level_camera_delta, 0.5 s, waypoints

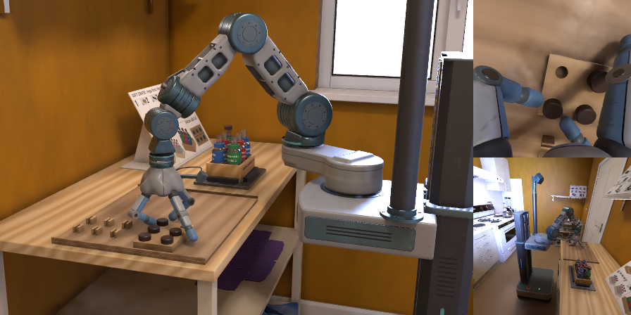R -174 517 1326, 0 100 0, -76 0 -65, 38, tips 0 -29 127, 124 0 138, 0 29 127, -124 0 138. Base. Camera 1331, 0 25 97, 100 -1 0

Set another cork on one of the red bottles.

R500505500500500500490t500505500i500500500m500495500r500500500 B500500500
